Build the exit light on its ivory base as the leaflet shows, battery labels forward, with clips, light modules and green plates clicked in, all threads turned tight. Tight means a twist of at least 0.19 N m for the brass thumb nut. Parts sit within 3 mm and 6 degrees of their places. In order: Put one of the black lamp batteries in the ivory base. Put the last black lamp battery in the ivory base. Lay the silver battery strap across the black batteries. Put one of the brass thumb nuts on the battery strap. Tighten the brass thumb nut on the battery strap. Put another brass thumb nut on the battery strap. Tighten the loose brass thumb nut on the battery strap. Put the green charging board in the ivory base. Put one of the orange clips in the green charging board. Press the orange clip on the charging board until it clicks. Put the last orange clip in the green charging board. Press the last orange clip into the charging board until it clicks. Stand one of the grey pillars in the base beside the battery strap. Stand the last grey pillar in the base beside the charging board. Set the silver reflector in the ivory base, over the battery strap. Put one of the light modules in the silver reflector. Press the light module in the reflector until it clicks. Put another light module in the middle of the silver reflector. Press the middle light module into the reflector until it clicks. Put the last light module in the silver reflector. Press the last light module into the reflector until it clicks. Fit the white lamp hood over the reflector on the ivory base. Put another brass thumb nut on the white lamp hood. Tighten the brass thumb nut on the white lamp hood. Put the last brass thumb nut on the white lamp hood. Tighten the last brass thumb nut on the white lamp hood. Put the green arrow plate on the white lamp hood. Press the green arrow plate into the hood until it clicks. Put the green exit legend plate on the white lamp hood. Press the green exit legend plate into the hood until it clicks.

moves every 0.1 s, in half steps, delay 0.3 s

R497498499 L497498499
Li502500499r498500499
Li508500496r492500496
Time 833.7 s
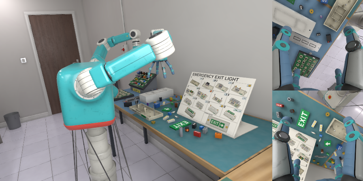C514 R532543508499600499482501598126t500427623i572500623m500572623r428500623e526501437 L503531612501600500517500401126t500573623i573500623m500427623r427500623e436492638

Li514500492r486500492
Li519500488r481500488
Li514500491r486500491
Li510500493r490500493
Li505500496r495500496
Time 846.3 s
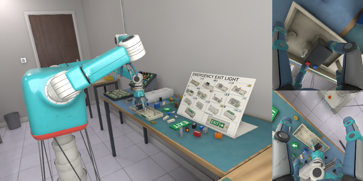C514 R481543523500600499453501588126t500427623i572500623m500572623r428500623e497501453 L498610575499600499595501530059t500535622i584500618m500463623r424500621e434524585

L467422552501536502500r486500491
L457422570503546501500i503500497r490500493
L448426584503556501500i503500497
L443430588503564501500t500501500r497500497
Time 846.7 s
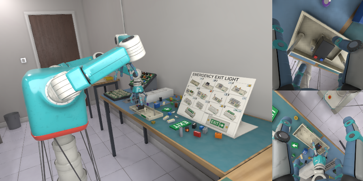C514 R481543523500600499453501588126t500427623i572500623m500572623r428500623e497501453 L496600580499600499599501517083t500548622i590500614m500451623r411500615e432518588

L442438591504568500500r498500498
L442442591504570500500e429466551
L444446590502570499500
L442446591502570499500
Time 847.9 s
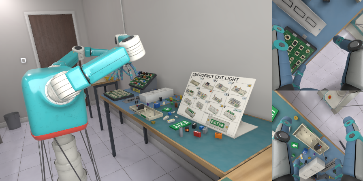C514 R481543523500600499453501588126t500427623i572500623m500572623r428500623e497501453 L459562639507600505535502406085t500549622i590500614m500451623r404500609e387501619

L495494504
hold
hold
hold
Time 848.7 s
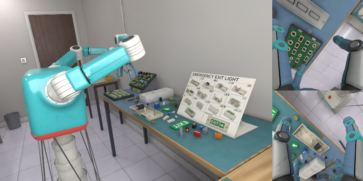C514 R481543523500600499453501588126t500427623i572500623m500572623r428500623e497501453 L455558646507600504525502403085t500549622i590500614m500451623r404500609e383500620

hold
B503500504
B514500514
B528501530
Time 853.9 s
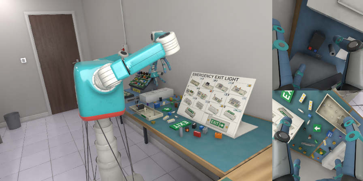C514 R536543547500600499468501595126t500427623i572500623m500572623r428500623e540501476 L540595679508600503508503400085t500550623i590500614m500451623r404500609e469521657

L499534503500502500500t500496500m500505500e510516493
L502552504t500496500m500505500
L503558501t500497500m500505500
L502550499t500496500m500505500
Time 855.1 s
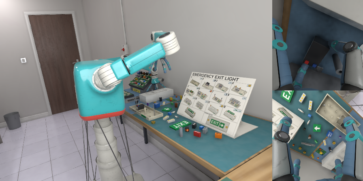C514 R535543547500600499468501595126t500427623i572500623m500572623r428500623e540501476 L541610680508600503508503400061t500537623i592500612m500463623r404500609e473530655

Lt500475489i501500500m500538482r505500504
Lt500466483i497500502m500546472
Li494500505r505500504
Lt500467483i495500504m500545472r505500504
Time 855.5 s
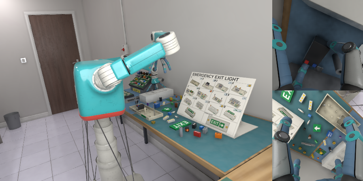C514 R536543547500600499468501595126t500427623i572500623m500572623r428500623e540501476 L541610680508600503508503400056t500535623i593500611m500466623r405500609e473530655

L499492498i497500502r505500504
L496476497500498500500t500468484r506500504
L494456496500492500500i498500501r506500504
L488430486502484499500i497500502r505500503
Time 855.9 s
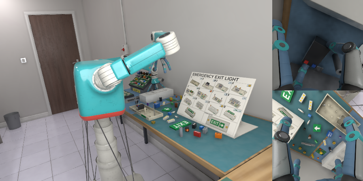C514 R536543547500600499468501595126t500427623i572500623m500572623r428500623e540501476 L541611680508600503508503400053t500533622i587500616m500466623r411500614e473530655

L481408467500476500500i496500502r504500503
L474406443500470500500
L467420420500464500500
L463444402500458500500i497500502r498500498e468430498
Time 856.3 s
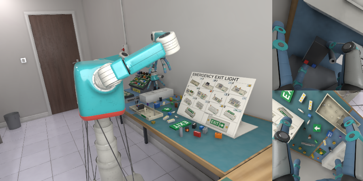C514 R536543547499600499468501595126t500427623i572500623m500572623r428500623e540501476 L539600677508600504516503401053t500533622i584500618m500466623r417500619e470524657

L460466392500456500500i496500502e479440490
L460484386500452500500
L461496383500450500500
L461504383500448500500
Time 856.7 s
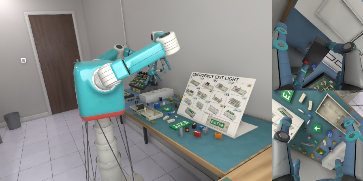C514 R535543547499600499468501595126t500427623i572500623m500572623r428500623e540501476 L533585659506600506543503410053t500533622i580500620m500466623r419500620e462507658

L461506383500446500500i498500500
L463508384500446500500
L462508383500446500500e541474456
L461508385498448501500e545474447
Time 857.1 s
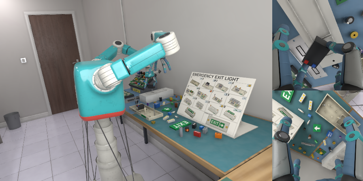C514 R536543547500600499468501595126t500427623i572500623m500572623r428500623e540501476 L524585634504600509573503432053t500533622i577500621m500466623r420500621e462499654

L461508385500450500500
L461510385500450500500
L461510385499452498500
L462514387499456498500
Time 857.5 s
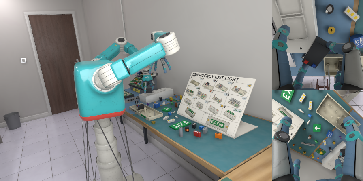C514 R536543547500600499468501595126t500427623i572500623m500572623r428500623e540501476 L516588609500600509593503465053t500533622i575500621m500466623r420500621e471493645

L462518387500460500500e552496410
L465524397500468500500e546502408
L469528410500474500500
L479530439500482500500
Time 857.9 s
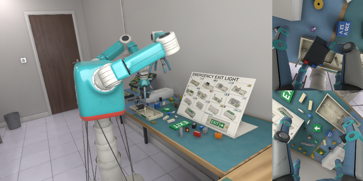C514 R536543547500600499468501595126t500427623i572500623m500572623r428500623e540501476 L509592583498600508600503498053t500533622i575500621m500466623r420500621e482491629

L489526468500488500500
L495514489
hold
hold
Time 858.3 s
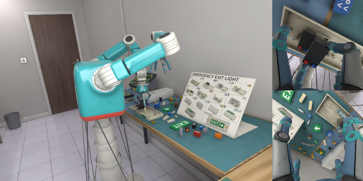C514 R536543547500600499468501595126t500427623i572500623m500572623r428500623e540501476 L503599567496600508599503515053t500533622i575500621m500466623r420500621e491493612

hold
hold
L499498498500498500500
L501502497500494500500
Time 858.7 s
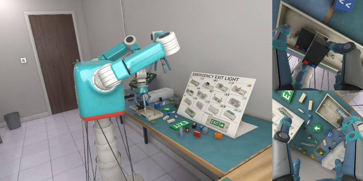C514 R536543547500600499468501595126t500427623i572500623m500572623r428500623e540501476 L503600566496600508599503516053t500533622i575500621m500466623r420500621e493494610

L500504496503490501500
L500506496503492501500
L499508498
L498508501
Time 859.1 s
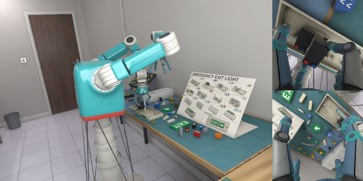C514 R536543547500600499468501595126t500427623i572500623m500572623r428500623e540501476 L503601566495600508598503519053t500533622i575500621m500466623r420500621e493494610

L499506498
L499506498
L497508499
L498508501
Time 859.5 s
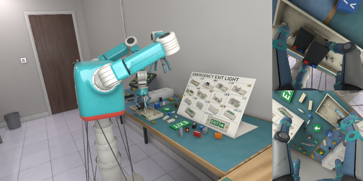C514 R536543547500600499468501595126t500427623i572500623m500572623r428500623e540501476 L503603566495599509598503522053t500533622i575500621m500466623r420500621e494496608

L500508500
L499508498
L497508499
L497506499
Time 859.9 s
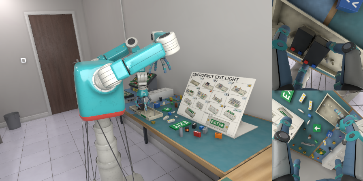C514 R536543547500600499468501595126t500427623i572500623m500572623r428500623e540501476 L503606566495599509598503522053t500533622i575500621m500466623r420500621e495498607

L500506500
L500506500
L497508499
hold
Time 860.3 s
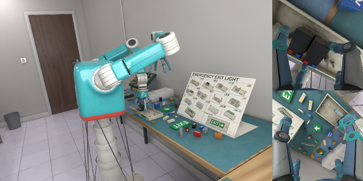C514 R536543547500600499468501595126t500427623i572500623m500572623r428500623e540501476 L503609565495599509598503522053t500533622i575500621m500466623r420500621e496500607

hold
Lt500471487m500542476
L500500500t500486496m500522493r498500499
Lt500501500m500500501r499500500
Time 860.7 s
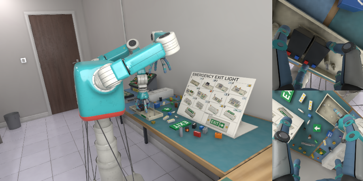C514 R536543547500600499468501595126t500427623i572500623m500572623r428500623e540501476 L503610565495599509598503522053t500533622i575500621m500466623r420500621e497501606

Lt500502500m500499500
Lt500503500m500498500
L497496499t500503500m500497500r501500500
L497476499t500506500i508500496m500495500r494500496
L497454499i511500494r490500493
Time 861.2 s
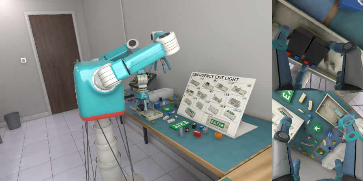C514 R535543547500600499468501595126t500427623i572500623m500572623r428500623e540501476 L503610565495599509598503522058t500535623i575500621m500464623r420500620e497501606

L500446500i513500492r489500493
L498450501t500501501i510500494r490500493
L497468499i510500493r493500494
Li507500495r495500496
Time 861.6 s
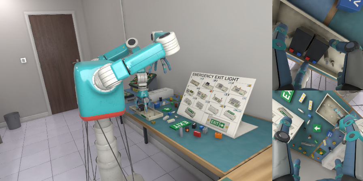C514 R536543547500600499468501595126t500427623i572500623m500572623r428500623e540501476 L503605565495599509598503522067t500540623i581500619m500460623r415500617e495498608

Li505500496r497500497
L500498500
Lt500501500
Lt500505501i498500502m500495501r501500500
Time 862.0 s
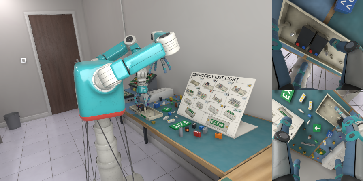C514 R535543547500600499468501595126t500427623i572500623m500572623r428500623e540501476 L503599565495599509598503522069t500541623i593500611m500458623r407500611e493494610

Lt500515502i490500507m500485502r507500505
Lt500524501i482500512m500476501r515500509
Lt500522500i481500512m500475499r516500509
Lt500516498i486500508m500483498r511500505
Lt500508498r504500501
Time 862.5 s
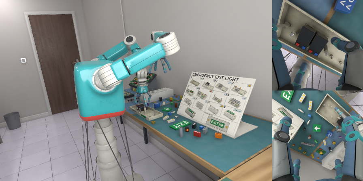C514 R536543547500600499468501595126t500427623i572500623m500572623r428500623e540501476 L503599565495599509598503522081t500548625i592500611m500453625r411500614e493494610

Lm500497499r500500499
Lr497500497
L501498502t500496499i495500500m500503499r501500497
L513496514499496498500t500488500i488500500m500511500r509500498
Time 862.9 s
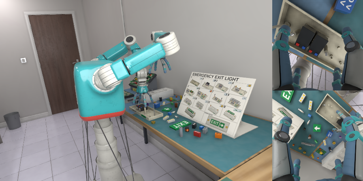C514 R536543547500600499468501595126t500427623i572500623m500572623r428500623e540501476 L503599565495599509598503522126t500571624i574500623m500429624r430500626e493494610

L530496530499490498500t500488500i489500500m500511500r508500498
L553496550497480499500t500490500i490500500m500511500r509500499
L571494568497470499500t500494499i490500499m500511499r509500499
L584492579496460497500t500495500i489500500m500511500r511500500
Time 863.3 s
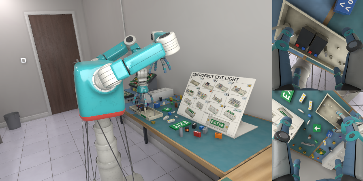C514 R536543547500600499468501595126t500427623i572500623m500572623r428500623e540501476 L505599567495600509597503523121t500567623i567500624m500433624r434500624e492494611

L588492584497452495500t500495500i489500500m500511500r511500500e489518546
L592492586497448495500t500494500i495500500m500505500r505500500e492520538
L592492584497448495500t500493500i496500500m500505500r504500500
L591494585497448495500t500492500i496500500r504500500
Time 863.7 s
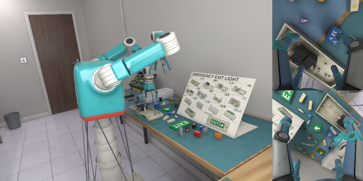C514 R536543547500600499468501595126t500427623i572500623m500572623r428500623e540501476 L522598583495600505588503548093t500555623i552500623m500448623r448500623e489498625

L591494585499450494500t500495500i486500499m500514499r514500499
L586492580499458494500t500501500i498500500m500502500r502500500
L577492571500468496500t500495499i494500499m500506499r506500499
L558494554501478497500t500499500i504500500m500495500r496500500
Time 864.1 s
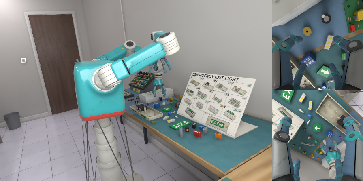C514 R536543547500600499468501595126t500427623i572500623m500572623r428500623e540501476 L540597599497600501566502575081t500548623i547500623m500454623r453500623e489503629

L536494533501486497500t500499500
L517494516
L504496505
hold
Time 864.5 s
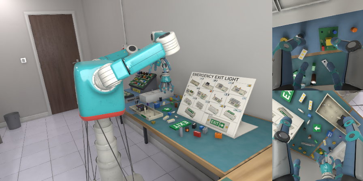C514 R536543547500600499468501595126t500427623i572500623m500572623r428500623e540501476 L556596615499600500545501589071t500544623i541500623m500460623r460500623e492513629

Lr499500500
B500500499
B500500490
B500500474
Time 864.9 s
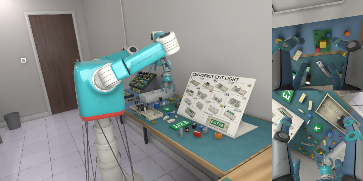C514 R536543547500600499468501595126t500427623i572500623m500572623r428500623e540501476 L559596617500600500543500590076t500545623i544500623m500456623r456500623e493514629

L501496497 B500499457
R498496496 L500496496 B500498445
R501498497 B500496441
L502498499 B500494443
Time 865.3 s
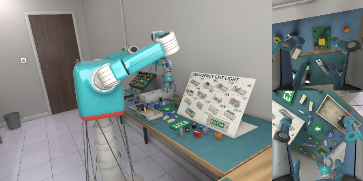C514 R536543544500600499471501596126t500427623i572500623m500572623r428500623e538501473 L561596614500600500546500589076t500545623i544500623m500455623r456500623e496514627

B500492453
B500489468
L497498504 B500488483
L495496503
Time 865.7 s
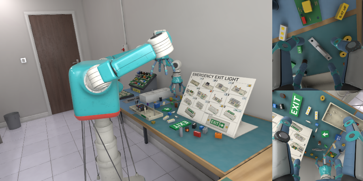C514 R538543528499600499488501599126t500427623i572500623m500572623r428500623e527501458 L575596592500600500560500580076t500545623i544500623m500455623r456500623e513514617

R495496503 L495496503
hold
hold
hold
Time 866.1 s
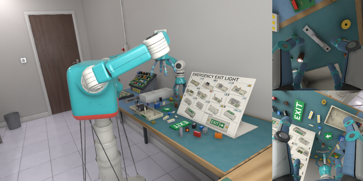C514 R537543523499600499494501600126t500427623i572500623m500572623r428500623e523501453 L578596585500600500565500576076t500545623i544500623m500455623r456500623e517514613

hold
hold
L499518503t500497500i497500500m500503500r503500500 B500500500
L499540503t500495500i495500500m500505500r505500500
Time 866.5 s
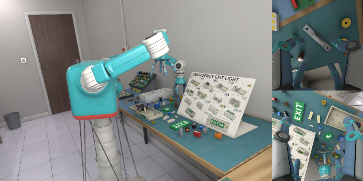C514 R537543523499600499494501600126t500427623i572500623m500572623r428500623e522501453 L578596584500600500565500576076t500545623i544500623m500455623r456500623e517514613

L497562504t500495500i495500500m500505500r505500500
L503574505t500495500i495500500m500505500r505500500
L501564506500498500500t500495500i495500500m500505500r505500500
L497536504t500495500i495500500m500505500r505500500
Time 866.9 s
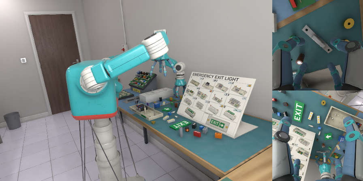C514 R536543523499600499495501600126t500427623i572500623m500572623r428500623e522501453 L577601584500600500565500576071t500542623i542500623m500457623r458500623e518517613

L496512502t500495500i495500500m500505500r505500500
R496496502 Lt500495500i495500500m500505500r505500500
Lt500495500i495500500m500505500r505500500
Lt500495500i495500500m500505500r505500500
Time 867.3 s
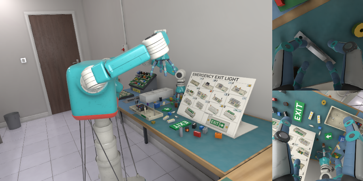C514 R537543523499600499494501600126t500427623i572500623m500572623r428500623e522501453 L578614586500600500565500576059t500536623i536500623m500463623r463500623e519526611

Lt500495500i495500500m500505500r505500500
Lt500495500i495500500m500505500r505500500
Lt500495500i500500499m500505500r500500499
Lt500495500i500500499m500505500r499500500
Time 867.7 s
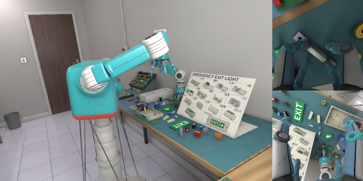C514 R537543523499600499494501600126t500427623i572500623m500572623r428500623e522501453 L578614586500600500565500576048t500530623i531500623m500469623r469500623e519527611

Lt500495500m500505500
Lt500495500m500505500
R499498498 L499498498t500495500i501500500m500505500r501500500
Lt500495500m500505500
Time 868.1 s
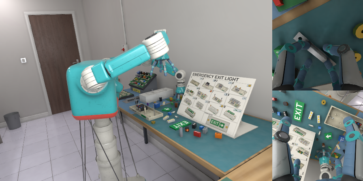C514 R537543523499600499494501600126t500427623i572500623m500572623r428500623e522501453 L578614586500600500565500576036t500523623i531500623m500474623r469500623e519526611

Lt500495500m500505500
Lt500495500m500505500
Lt500495500m500505500
Lt500495500m500505500
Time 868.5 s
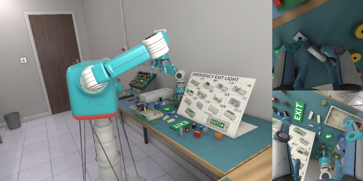C514 R537543523499600499494501600126t500427623i572500623m500572623r428500623e522501453 L578614586500600500564500576024t500517623i531500623m500480623r469500623e519527611

Lt500495500m500505500
Lm500506500
Lt500499499m500502499
L497494499t500493496i490500498m500510495r511500497
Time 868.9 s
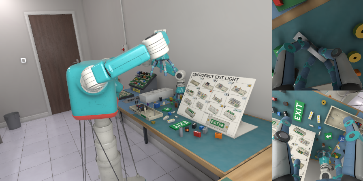C514 R537543523499600499494501600126t500427623i572500623m500572623r428500623e522501453 L578614586500600500564500576012t500511623i532500623m500486623r469500623e519527611

L496478500500502500500t500486491i481500493m500518488r520500492
L489456501t500482489i475500490m500524484r525500489
L461438502500504500500i477500490
L428432504500506500500t500484490
